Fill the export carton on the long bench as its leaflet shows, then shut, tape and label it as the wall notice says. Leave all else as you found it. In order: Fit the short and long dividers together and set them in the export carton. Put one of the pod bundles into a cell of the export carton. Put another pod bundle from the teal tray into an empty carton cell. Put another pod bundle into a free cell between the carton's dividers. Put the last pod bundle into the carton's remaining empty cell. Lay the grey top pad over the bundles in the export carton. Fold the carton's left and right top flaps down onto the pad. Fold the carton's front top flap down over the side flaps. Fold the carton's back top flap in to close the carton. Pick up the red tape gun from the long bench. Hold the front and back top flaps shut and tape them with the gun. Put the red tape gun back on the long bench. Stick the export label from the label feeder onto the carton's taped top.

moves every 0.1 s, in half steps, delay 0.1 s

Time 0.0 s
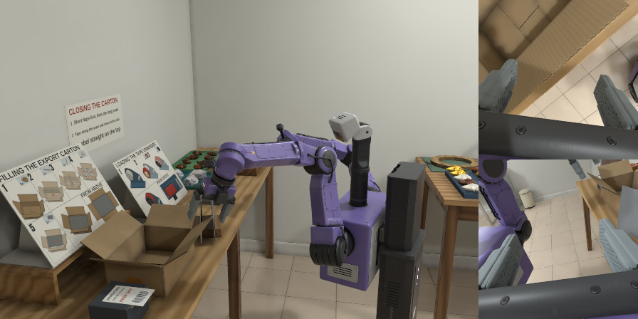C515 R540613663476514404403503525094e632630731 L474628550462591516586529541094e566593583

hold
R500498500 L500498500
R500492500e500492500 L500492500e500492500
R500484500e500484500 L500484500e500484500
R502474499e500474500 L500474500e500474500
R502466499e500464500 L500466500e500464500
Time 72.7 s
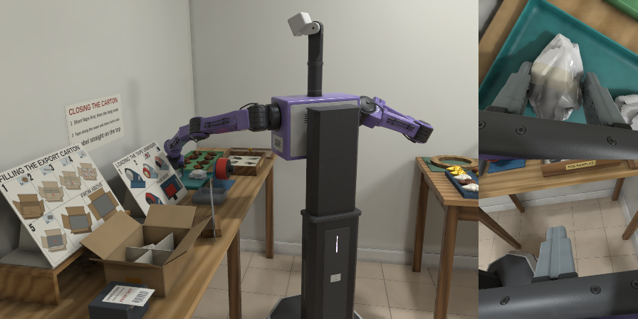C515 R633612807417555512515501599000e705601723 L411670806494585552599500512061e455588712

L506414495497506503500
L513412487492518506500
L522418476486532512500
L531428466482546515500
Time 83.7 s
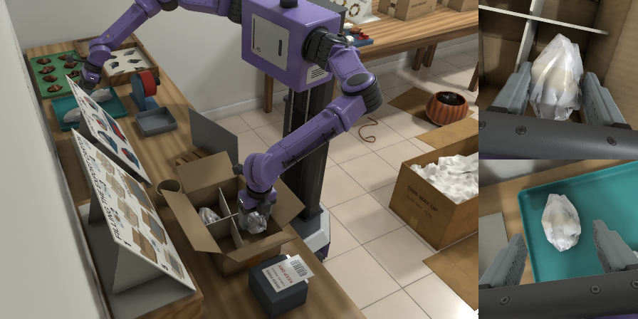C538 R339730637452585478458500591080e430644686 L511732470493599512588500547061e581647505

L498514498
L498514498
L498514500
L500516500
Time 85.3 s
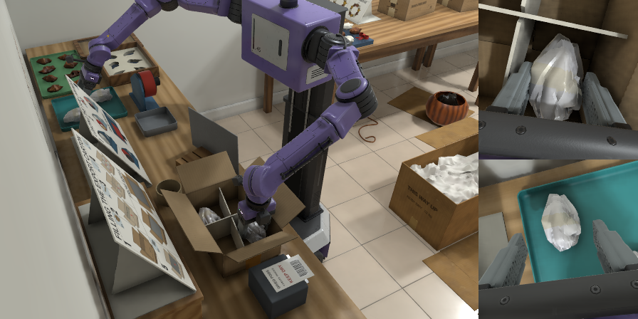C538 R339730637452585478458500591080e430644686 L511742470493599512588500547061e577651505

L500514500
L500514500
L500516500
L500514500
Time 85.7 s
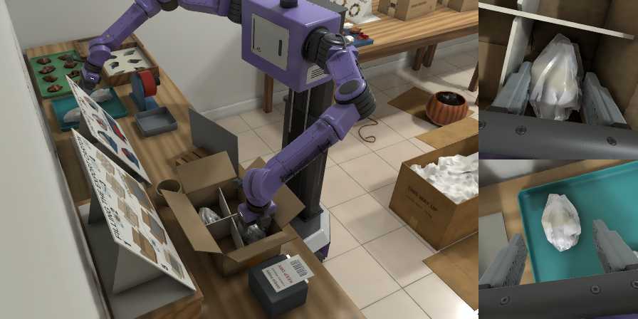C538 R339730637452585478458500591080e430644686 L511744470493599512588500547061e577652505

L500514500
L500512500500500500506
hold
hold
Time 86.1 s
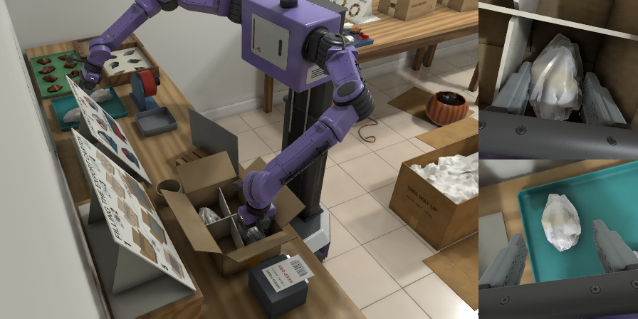C538 R339730637452585478458500591080e430644686 L510746470493599512588500547061e576653505

L500502500
hold
hold
hold
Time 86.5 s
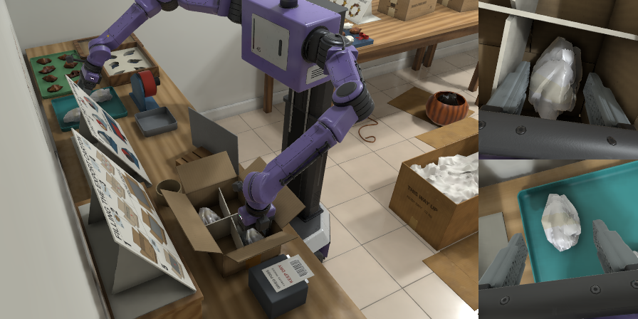C538 R339730637452585478458500591080e430644686 L510747470493599512588500547067e576653505

hold
hold
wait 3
L502500500
hold
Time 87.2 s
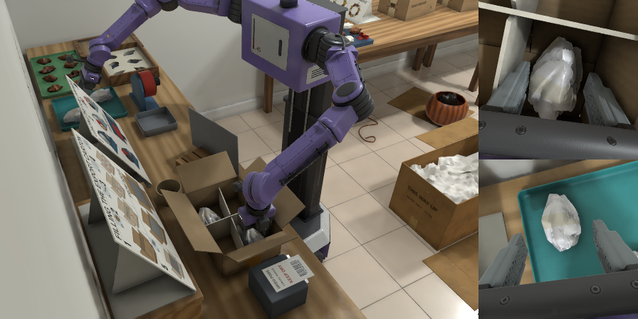C538 R339730637452585478458500591080e430644686 L510747470493599512588500547067e576653505

hold
hold
R492518498500498502503 L500478500
R484536494498494504508 L502454498
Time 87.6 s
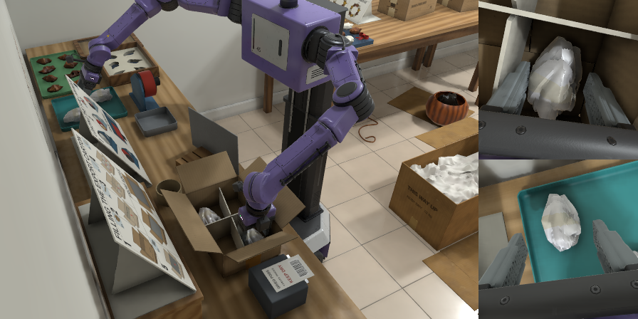C538 R339730637452585478458500591083e430645686 L511746470493599512588500547067e576652505

R478558492498490506500 L502430496
R474568490496488506500 L502416496
R474568490496490506500 L502410498
R476564492496494504497 L500408500500500500497
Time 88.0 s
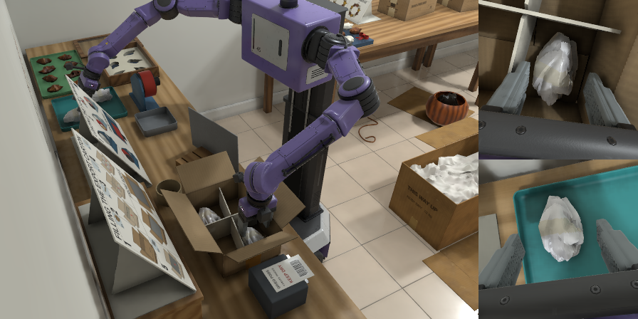C538 R335740635451583474453500588088e429655682 L511734469493599512588500547067e580648505

R480556492498496504500 L498412514504496504500
R484548494500498502497 L492416534508492508497
R490534496 L482426572514484518500
R496518498500500502497 L472434604520478526497
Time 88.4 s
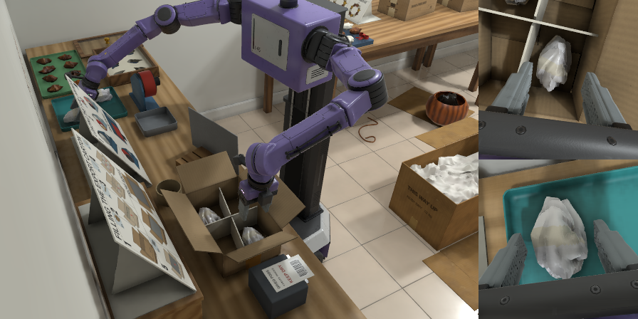C538 R332748634450582472451500587082e430666676 L510720474489598515587503550061e586644506

L466440630524474532500
R500500500500500502497 L462442642528472534497
R500498500500500500500 L460442646532470534500
R500500500500500500497 L458442646534472534497
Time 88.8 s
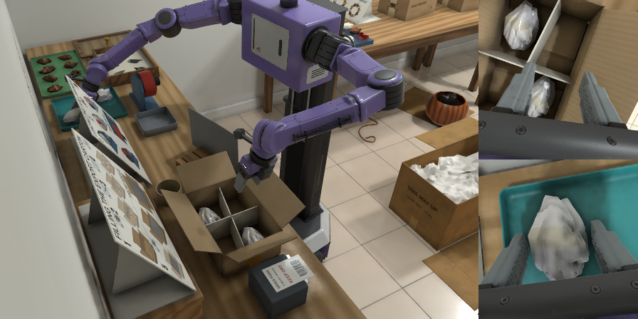C538 R332749634450582472451500587076e430667675 L504711495469592524577510563055e599647509

R500500500 L460442646536472534500
R500500500500500500497 L460442646536474534497
L462440646538474534500
R500498500500500500497 L462438644538474534497
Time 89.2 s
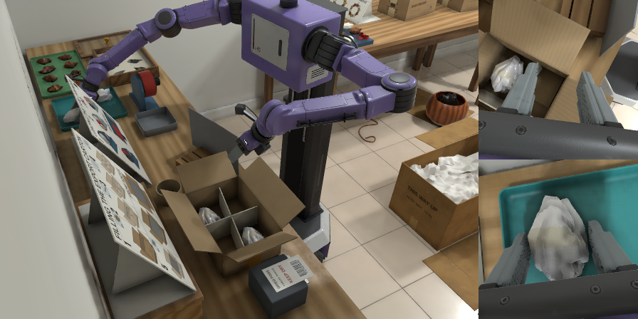C538 R332749634450582472451500587070e430667675 L497702518448579534564510576049e608651513

R500500500 L464440640538476532500
R500500500500500500497 L466444632536478530497
L470452612532482524500
R500500500500500500497 L476460588528486520497
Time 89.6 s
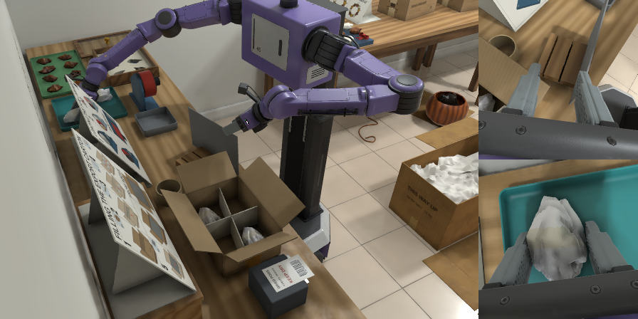C538 R332749634450582472451500587064e430667675 L492693539432562540553504585043e613653515

L486474556
R500500500500500500497 L494488528510496508497
L498496510
R500500500500500500497 L500500502502500502497
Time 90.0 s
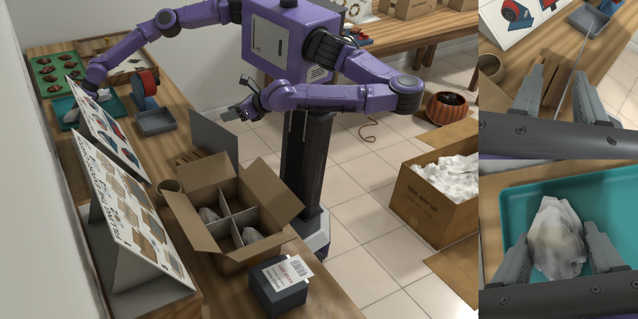C538 R332749634450582472451500587061e430667675 L490690546427555542550500587034e613654516

R500500500
L500500500500500500497
hold
L500500500500500500497
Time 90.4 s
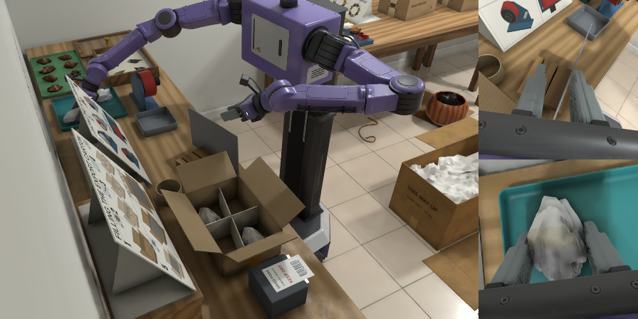C538 R332749634450582472451500587061e430667675 L490690546427554542550500587031e613654516

hold
L500500500500500500497
hold
L500500500500500500497
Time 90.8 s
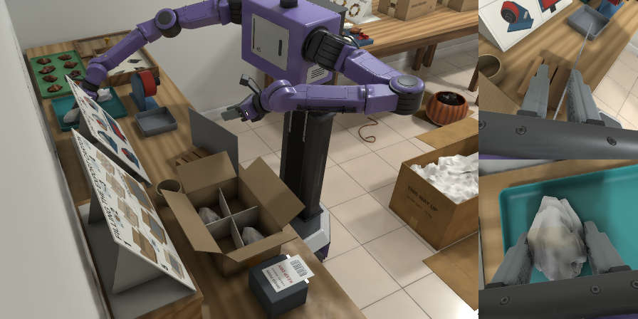C538 R332749634450582472451500587061e430667675 L490690546427554542550500587025e613654516

hold
L500500500500500500497
hold
L500500500500500500497
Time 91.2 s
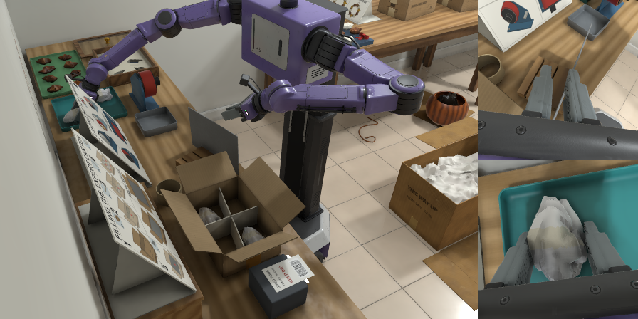C538 R332749634450582472451500587061e430667675 L490690546427554542550500587019e613654515

hold
L500498500500500500497
hold
L500500500500500500497
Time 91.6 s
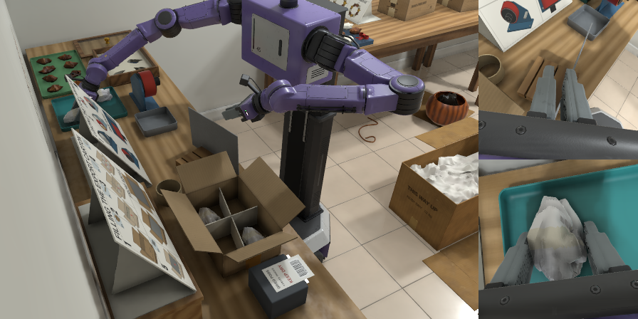C538 R332749634450582472451500587061e430667675 L490689546427554542550500587009e613654515

L500500500
L500500500500500500497
hold
R500498500 L500500500500500500497
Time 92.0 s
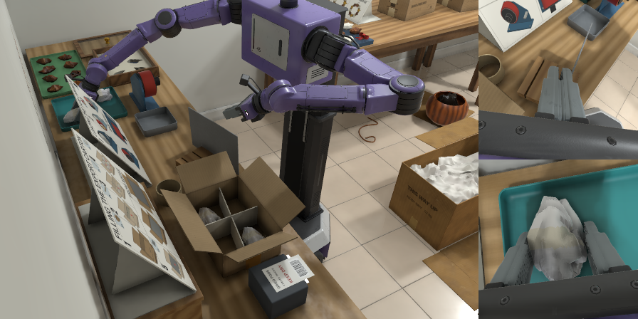C538 R332749634450582472451500587061e430667675 L490689546427554542550500587003e613654515

R500482500
R500460500
R504434500
R514416502
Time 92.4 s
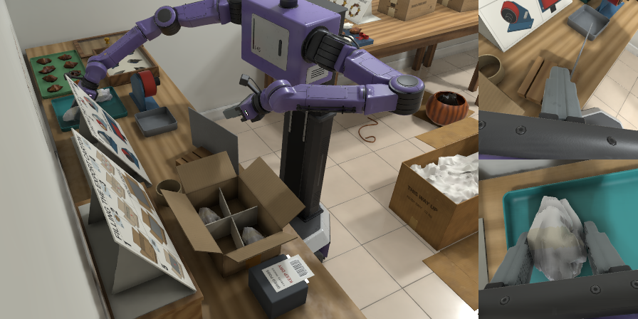C538 R332744634450582472451500587061e429662678 L490690546427554542550500587000e613654515

R542414506502496498500
R576424510506494494500
R610438514508490492500
R632446512510488490500e530392580
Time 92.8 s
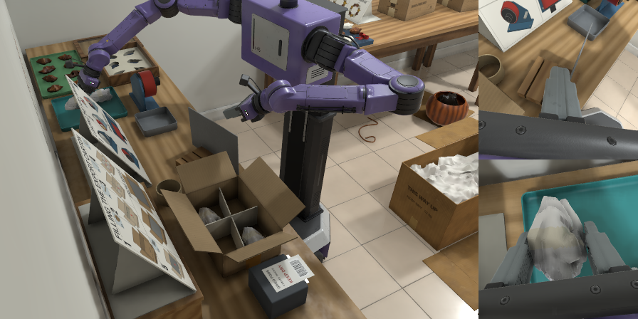C538 R341732635452583473449499586061e430646689 L490690546427554542550500587000e613654515

R640446504512484488500e536404572
R640442492514480486500e538416560
R634434478514478484500e536428546
R628428466516474484500
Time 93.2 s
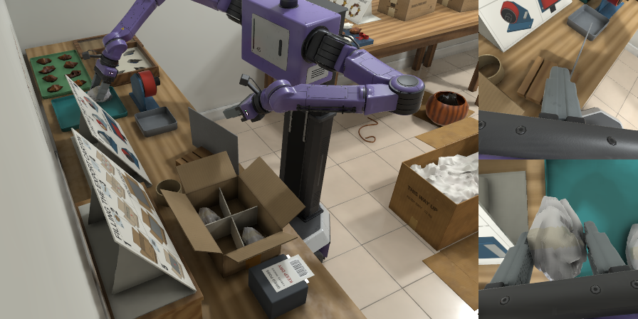C538 R363722634460588474441497581061e436631700 L490689546427554542550500587000e613653515

R620422454516472482500
R614416444518470482500
R600412432518470480500
R584408420518468480500
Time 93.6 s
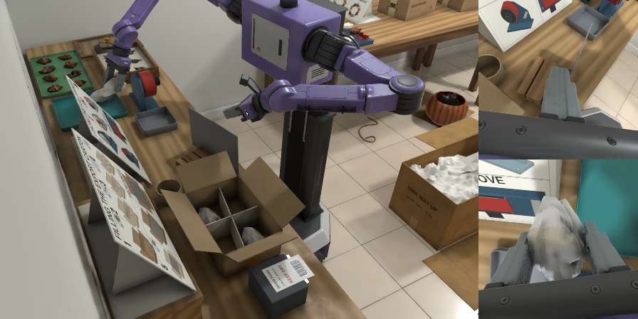C538 R381710626471593477429496570061e440622701 L490690546427554542550500587000e613653515

R552412410516470480500
R518420404512472482500
R492436408508476484500 L500500500
R480452422506482488500
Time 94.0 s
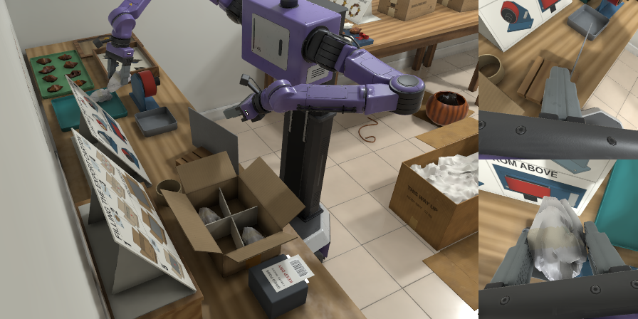C538 R387696612484597481419498558061e439617689 L490690546427554542550500587000e613653515

R482470448504488492500
R490484472
R496494490
hold
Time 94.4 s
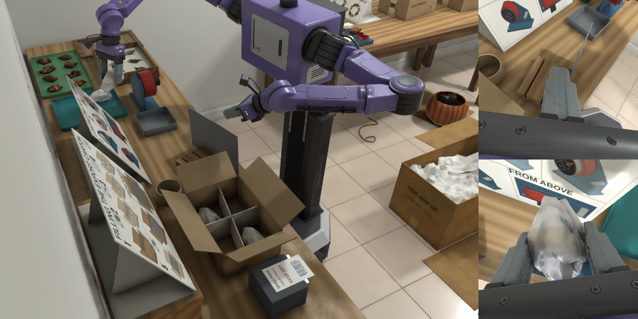C538 R385693606488598482416500554061e438617681 L490690546427554542550500587000e613653515

hold
hold
B500500501
B500500507
B501500516
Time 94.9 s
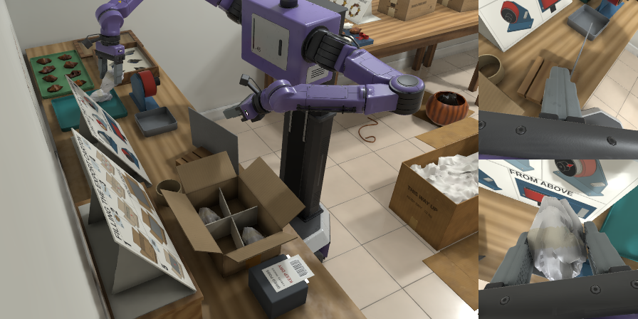C538 R385693605488598482416500554061e438617681 L490690546427554542550500587000e614653516

B501500527
R502500496 L502500498 B502500536
B502500545
B502500553
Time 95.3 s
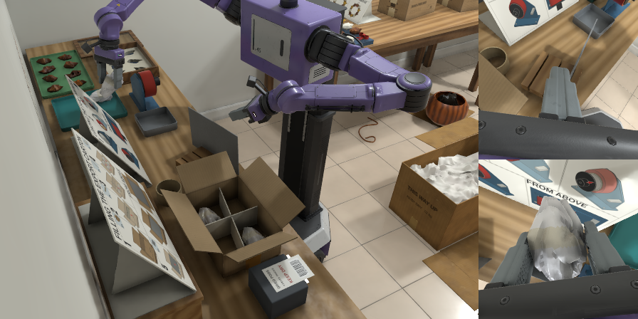C538 R387693592490598481412500547061e434617669 L497690541424554536543500590000e625653522

R502498498 B502500561
R502498498 L502500500 B503500568
B504500574
L502500498 B504500578
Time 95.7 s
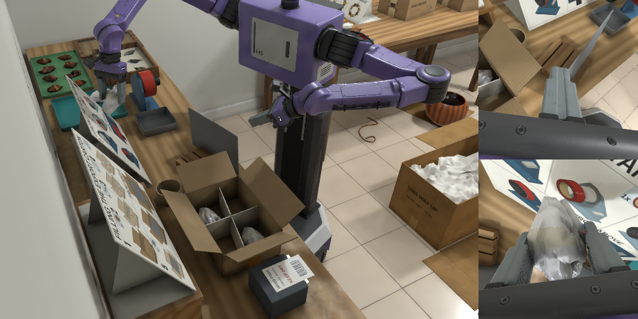C538 R399693558494598479404500528061e429617646 L517689531418554520523500597000e644654537

L502500498 B503500582
B503500585
R502498502 B504500587
B504500588
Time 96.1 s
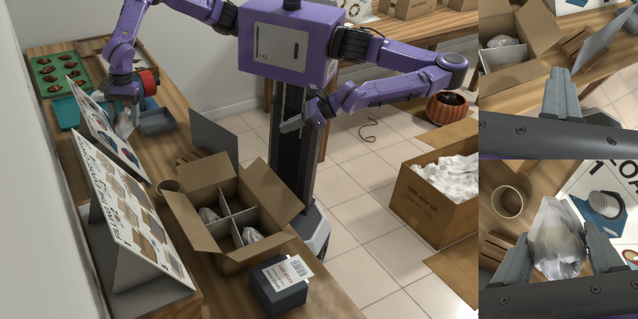C538 R418693527498598479400500508061e429617615 L539690525416554502503500600000e664654560

B504500588
L500500500 B504500586
B504500582
B503500578
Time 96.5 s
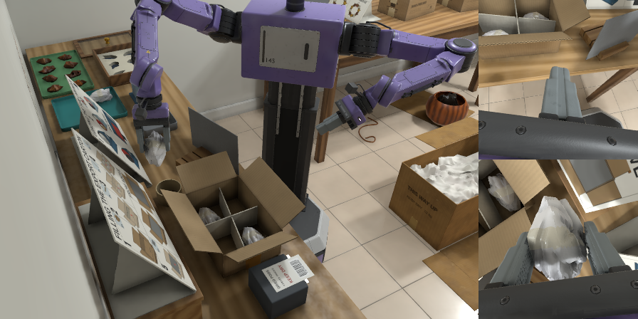C538 R448693497503598479401500483061e437617585 L566690524418554482478500598000e678654588

B503500574
B503500568
B503500561
R498500500 L498500500 B502500552
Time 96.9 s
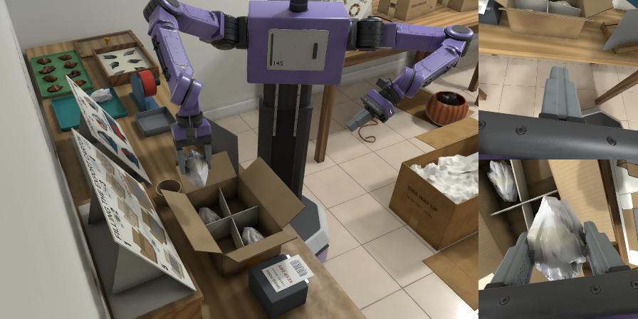C538 R478693478507598480407500464061e448617563 L588689528423554466459500591000e685654613

B502500544
R496500502 B502500535
L496500500 B501500526
B501500516
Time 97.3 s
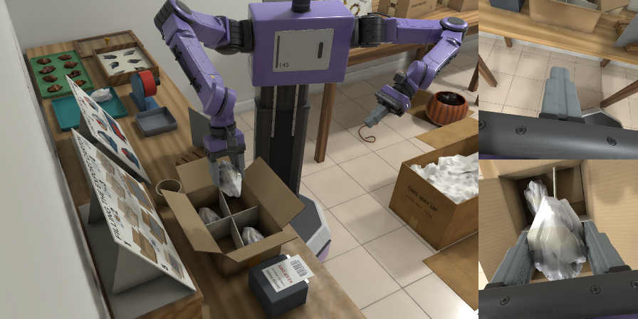C538 R496693469510598481412500453061e456617552 L600689533428554457448500586000e686654627

R496500502
hold
R496500500
hold
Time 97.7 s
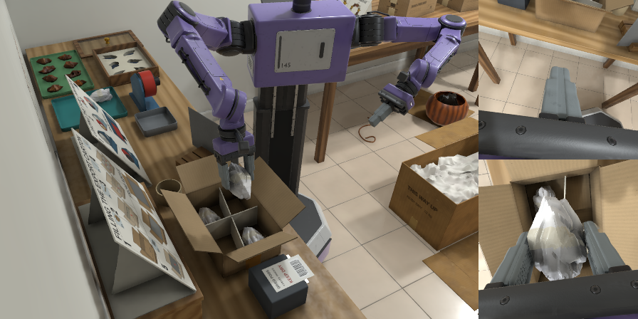C538 R499693468510598481413500451061e457617551 L601690533429554455447500585000e686654628

hold
hold
R496516490
R490536478
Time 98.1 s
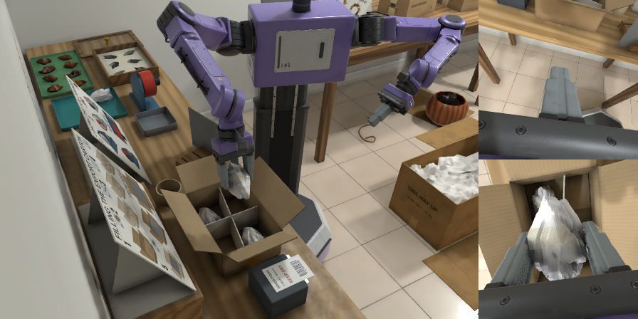C538 R499693468510598481413500451061e457617551 L601690533429554456447500585000e686654628

R482566460500502500500
R478588446
R476602442500504500500
R478606446
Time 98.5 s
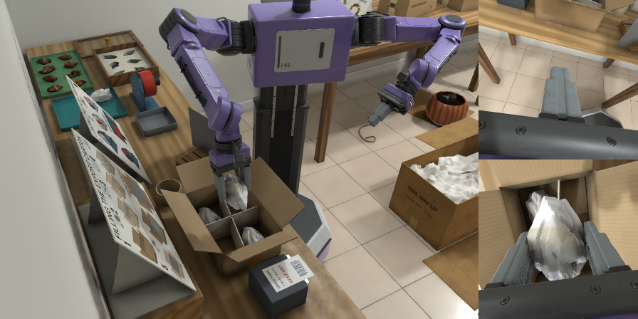C538 R496705461510598482412500452061e460625545 L601690533429554455447500585000e686654628

R484604462
R490600480
R496588494
R500574498
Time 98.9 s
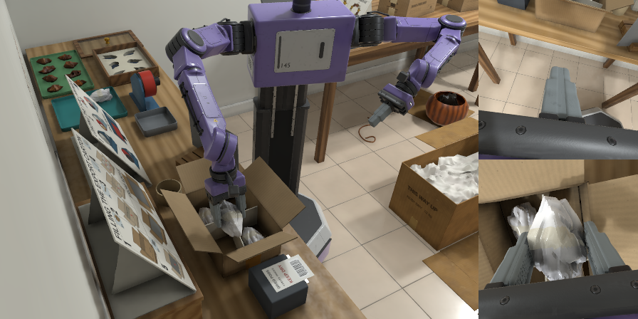C538 R494720456510598482412500453061e463635540 L601690533429554455447500585000e686654628

R500548500
hold
hold
R500502500
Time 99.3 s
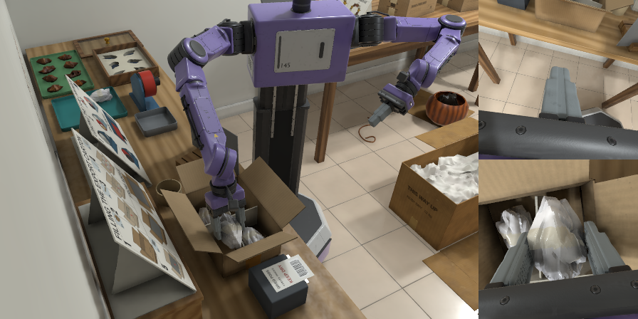C538 R494728456510598481412500453061e464639539 L601690533429554456447500585000e686654628

R500500500
hold
R500506500
R498518498
R500526500
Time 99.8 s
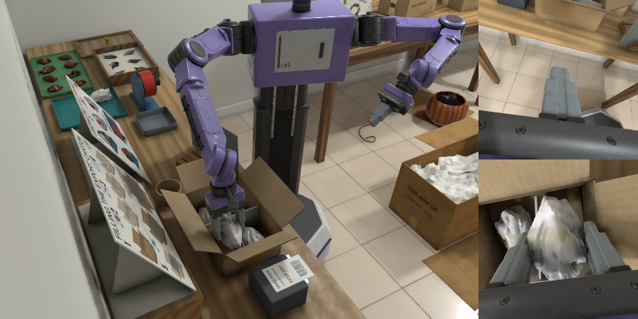C538 R494728456510598481412500453061e464639538 L601690533429554456447500585000e686654628

R508526504
R518520510
R526510514
R528504516
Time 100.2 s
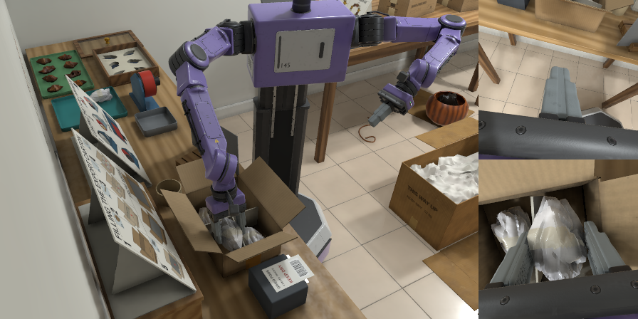C538 R495732457510598481412500453061e465641538 L601690533429554456447500585000e686654628

R528500516
R516500510
R498500500
R480502490
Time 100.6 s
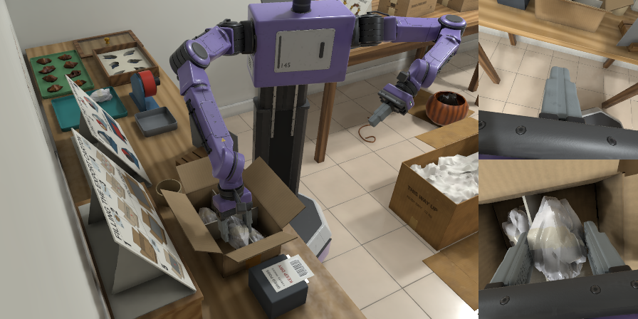C538 R499732459510598481412500453061e465640538 L601690533429554455447500585000e686654628

R472506486
R474514488
R484522492
R492530496
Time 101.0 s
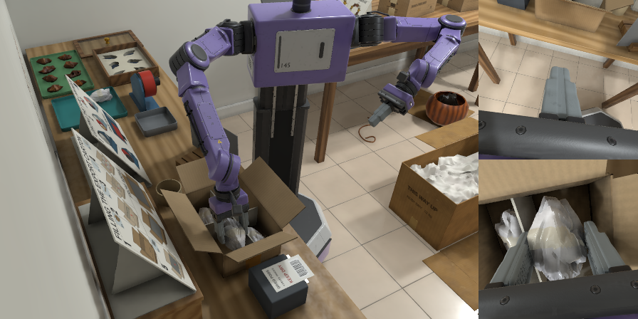C538 R495733457510598481412500453061e465642538 L601690533429554455447500585000e686653628

R492538496
R492540496
hold
R492538496
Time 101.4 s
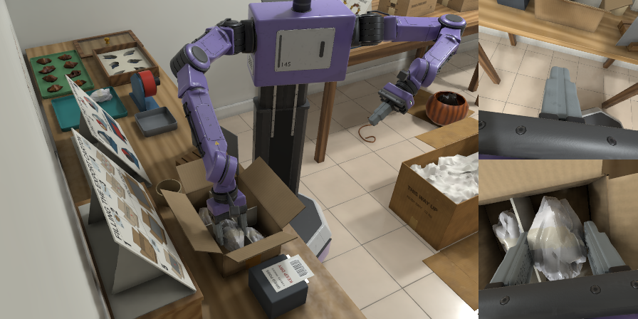C538 R495734457512597481412502453061e465644537 L601689534429554455447500585000e686653628

hold
R492536496498500506500
hold
hold
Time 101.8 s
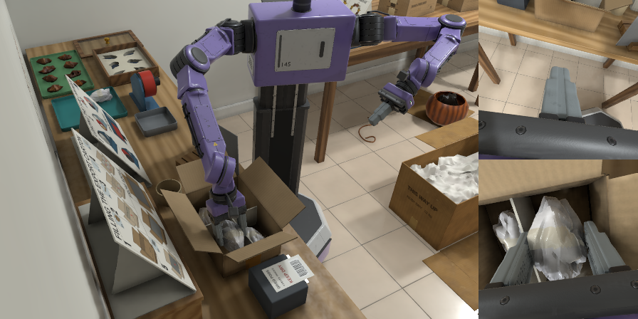C538 R495734457513597482412503453061e464644538 L601689534429554455447500585000e686653628

R494536498
R496536500
R500536502
R498536500
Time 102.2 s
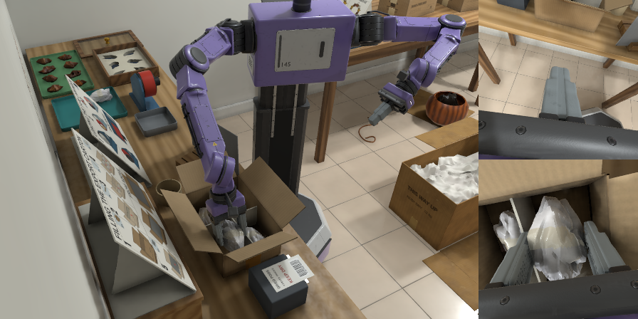C538 R495734457514597481412504453061e464644538 L601689534429554455447500585000e686653628

R492536496
R486536492
R482536490
R484540492
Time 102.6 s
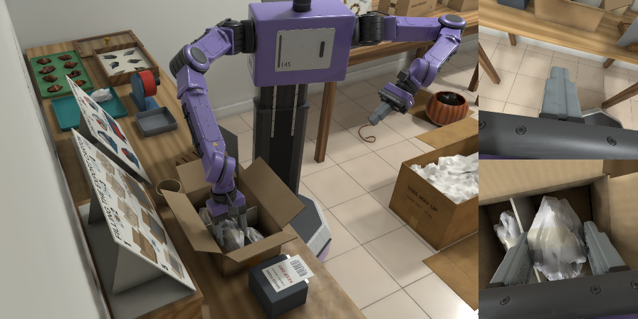C538 R495734457514597482412504453061e464644538 L601689534429554455447500585000e686654628

R486544492
R486548494
R486554494
R496536490
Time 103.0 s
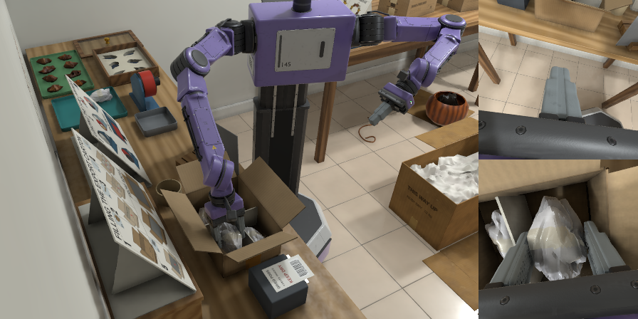C538 R493741456512598482412502453061e465647537 L601690533429555456447500585000e686654628

R500514498496500506500
R502508504
R500512504
R498518500
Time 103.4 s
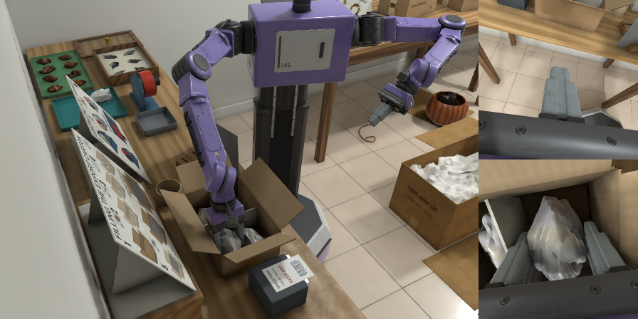C538 R493742456509598480412499453061e466648537 L601689534429554455447500585000e686654628

R498520498
R500516498
R502514500500500498500e510510494
R502512502500500498506
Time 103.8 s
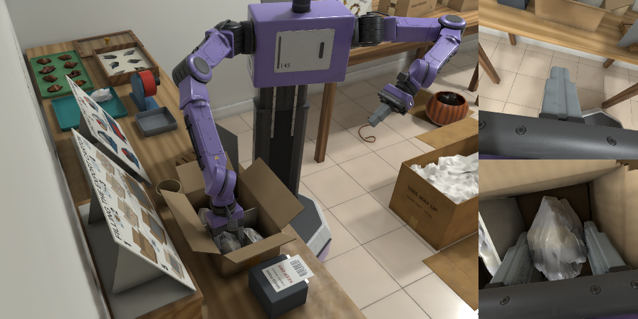C538 R493745456510598480412499453061e467650536 L601690533429554456447500585000e686654628

R502510502
hold
R502506500
hold
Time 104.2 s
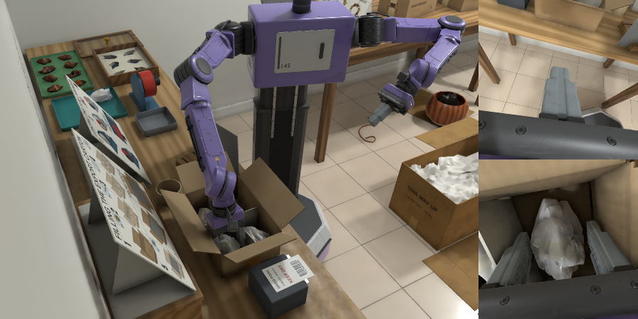C538 R493746456510598480412500453067e468650536 L601689533429554455447500585000e686654628

hold
hold
hold
R500478502
R500454504
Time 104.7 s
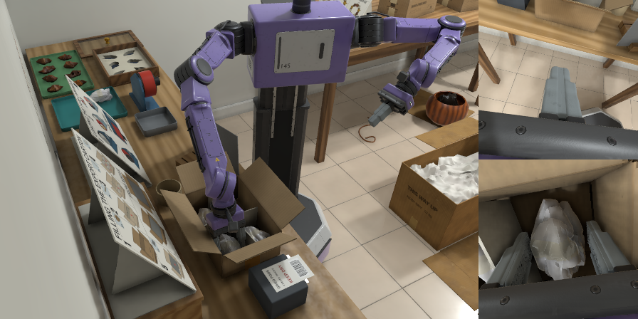C538 R494746456510598481412500453067e468650536 L601690533429554455447500585000e686654628

R498428504
R498414504
R498408504
R496406506
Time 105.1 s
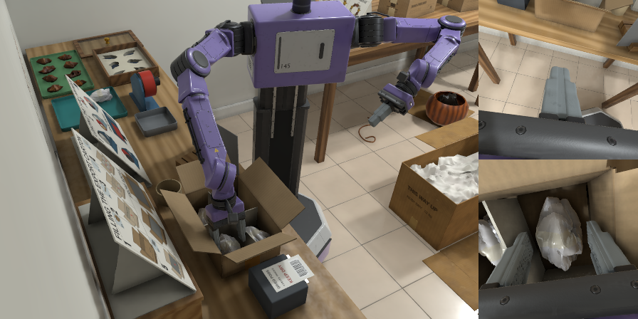C538 R493736456510597480412500453067e464642538 L601690533429554456447500585000e686654628

R486408514
R472410526500502500507
R446416546498504498500
R424420566496504498505
